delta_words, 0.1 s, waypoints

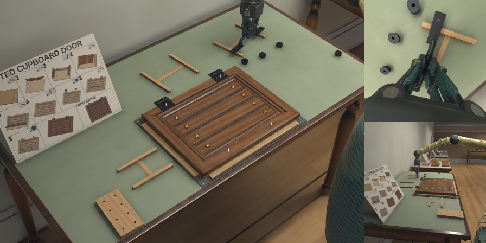R 287 1298 1843, 0 100 0, -78 0 62, 12. Base. Camera 1361, 1 70 71, 100 -1 0

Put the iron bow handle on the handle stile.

R left 2 up 36 near 26 tipaway 0 close 12 B500500500
